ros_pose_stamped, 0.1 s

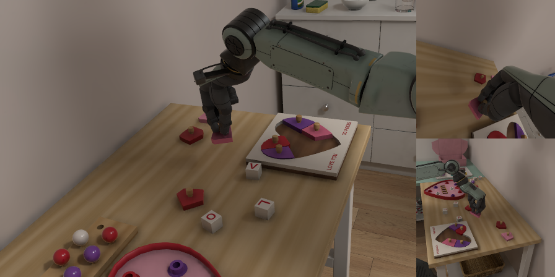R 559 -34 92, 0 1 -100, 91 -41 0, 3, tips 19 42 148, 31 63 150, 7 65 150, -14 52 68. Base. Camera -21 588 561, 61 -61 -51, -75 -65 -13
pose: {position: {x: 0.5591, y: -0.0341, z: 0.0918}, orientation: {x: -0.840, y: -0.543, z: 0.000, w: 0.003}}
gripper: {position: 0.0031}
thumb: {thumb_x: 0.0192, thumb_y: 0.0421, thumb_z: 0.1484}
index: {index_x: 0.0308, index_y: 0.0632, index_z: 0.1501}
middle: {middle_x: 0.0074, middle_y: 0.0655, middle_z: 0.1498}
ring: {ring_x: -0.0136, ring_y: 0.0522, ring_z: 0.0675}
base: {forward: 0.0000, left: 0.0000, turn_left: 0.000}

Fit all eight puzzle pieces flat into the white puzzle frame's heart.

pose: {position: {x: 0.5419, y: -0.0760, z: 0.0911}, orientation: {x: -0.803, y: -0.596, z: 0.002, w: 0.000}}
gripper: {position: 0.0000}
thumb: {thumb_x: 0.0197, thumb_y: 0.0492, thumb_z: 0.1464}
index: {index_x: 0.0298, index_y: 0.0592, index_z: 0.1485}
middle: {middle_x: 0.0078, middle_y: 0.0633, middle_z: 0.1486}
ring: {ring_x: -0.0136, ring_y: 0.0523, ring_z: 0.0676}
base: {forward: 0.0001, left: 0.0000, turn_left: 0.000}
